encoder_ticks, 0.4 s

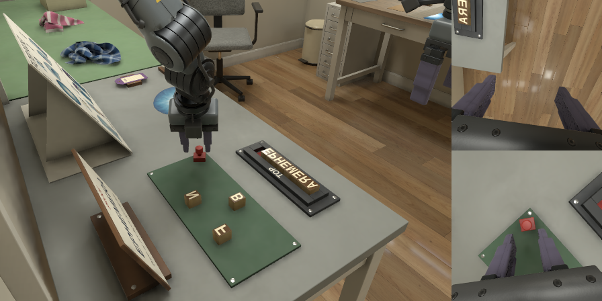R joints 30 71 -87 101 -49 -12 143, 170 -380 865, -27 16 -95, 53 85 -1, 37. L joints 20 -10 -38 83 19 -106 21, 462 -38 1026, 0 0 -100, 0 100 0, 94. Torso joints 711. Camera 738 -671 1305, -68 44 -58, 55 84 0
2387,2850,1054,3195,1491,1914,3672,37,2274,1938,1610,2996,2267,846,2282,94,711

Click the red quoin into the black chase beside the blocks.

2296,2905,1017,3343,1747,1647,3622,37,2274,1938,1610,2996,2267,846,2283,94,711
